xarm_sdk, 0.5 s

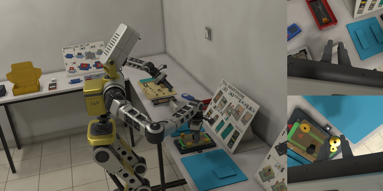R 462 -291 877, 0 0 -100, -44 -90 0, 25. L 425 277 948, 63 -33 -70, -47 -88 0, 14. Base. Camera 119 -1704 1835, 5 91 -42, 99 -10 -10
right.set_servo_cartesian([461.9, -290.9, 877.5, -179.9, 0.0, -25.8])
right.set_gripper_position(194)
left.set_servo_cartesian([425.3, 277.0, 948.2, -179.9, -45.3, -28.0])
left.set_gripper_position(109)
base.move(0.0, 0.0, 0.0)

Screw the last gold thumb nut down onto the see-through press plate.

right.set_servo_cartesian([502.3, -169.8, 876.3, -180.0, -0.3, 26.8])
right.set_gripper_position(144)
left.set_servo_cartesian([425.2, 276.9, 948.1, -180.0, -45.3, -28.0])
base.move(0.1, -0.1, 0.0)
